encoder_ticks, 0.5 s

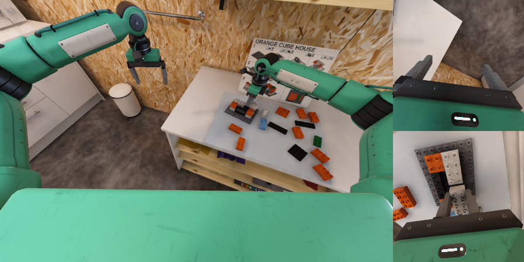R joints 81 43 -86 85 -96 87 -14, 666 -282 78, 0 0 -100, 82 -57 0, 30. L joints 96 39 -86 94 95 -98 55, 620 199 235, 0 0 -100, 0 100 0, 110. Torso joints 557. Base. Camera 128 1 576, 57 1 -82, 1 -100 0
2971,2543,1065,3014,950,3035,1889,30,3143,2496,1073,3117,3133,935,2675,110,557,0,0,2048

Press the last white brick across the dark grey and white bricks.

2953,2538,1059,3012,938,3016,1892,1,3143,2496,1073,3117,3133,935,2676,110,557,0,0,2048
